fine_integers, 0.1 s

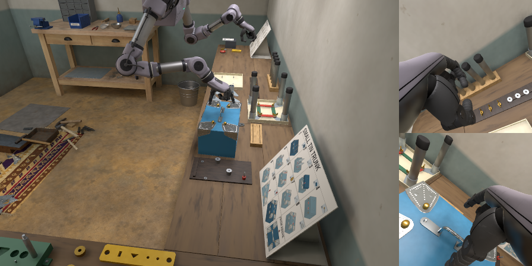R 335 -344 1016, 7 0 -100, 100 5 7, 71, tips 15 -12 123, 26 105 124, 5 44 75, -11 40 66, -27 38 59. L 462 358 1123, 5 1 -100, -99 -9 -5, 11, tips 16 -28 108, 22 -65 110, 5 -43 74, -11 -40 66, -27 -38 59. Base. Camera 386 -1548 1623, -11 83 -55, 99 13 0
33527,-34390,101585,21285,22342,763,7088,1469,-1179,12284,2585,10464,12438,500,4353,7453,-1134,4037,6562,-2711,3786,5900,46209,35828,112287,-22939,20897,-510,1127,1578,-2781,10844,2249,-6478,10987,500,-4338,7409,-1130,-4003,6612,-2705,-3765,5927,0,0,0

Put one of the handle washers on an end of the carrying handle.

33823,-34836,101735,21066,22600,727,6860,1475,-786,12332,2530,10118,12486,500,4352,7442,-1157,4070,6540,-2734,3780,5909,46209,35827,112288,-22940,20897,-511,1138,1585,-2784,10844,2217,-6552,11016,500,-4351,7358,-1149,-4001,6621,-2733,-3758,5935,-7,-2,1
